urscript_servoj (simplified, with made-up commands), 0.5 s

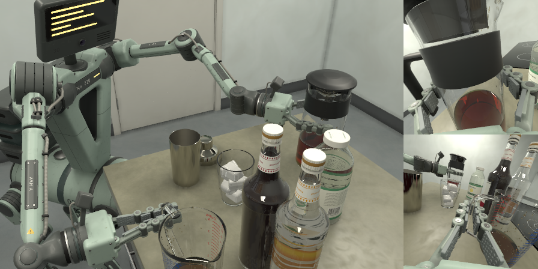R joints 134 30 136 77 100 101 -129, 626 -477 1017, 73 68 1, 68 -73 3, 8. L joints 107 -3 -115 53 -160 46 -77, 892 -81 1057, 100 -7 0, -7 -100 0, 101. Torso joints 251. Camera 859 -939 1529, -29 79 -54, 94 34 -1
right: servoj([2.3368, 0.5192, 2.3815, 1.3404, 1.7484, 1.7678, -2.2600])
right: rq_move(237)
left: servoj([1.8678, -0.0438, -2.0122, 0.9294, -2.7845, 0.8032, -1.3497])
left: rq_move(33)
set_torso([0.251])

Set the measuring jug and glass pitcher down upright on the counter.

right: servoj([2.3372, 0.5189, 2.3834, 1.3421, 1.7493, 1.7678, -2.2515])
right: rq_move(183)
left: servoj([1.8663, -0.0434, -2.0114, 0.9294, -2.7903, 0.8038, -1.3448])
left: rq_move(0)
